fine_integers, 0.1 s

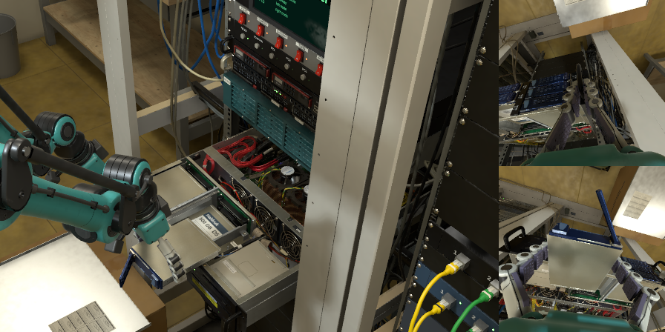R 526 96 106, 22 0 -98, -4 100 -1, 111. L 573 374 58, 45 0 -89, 0 100 0, 7. Camera 78 -712 1125, 48 59 -64, 79 -61 3
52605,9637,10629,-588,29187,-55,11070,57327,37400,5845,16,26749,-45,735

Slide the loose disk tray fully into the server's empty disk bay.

48231,14164,10567,-952,29036,100,10135,57221,37491,5929,21,26722,-12,6
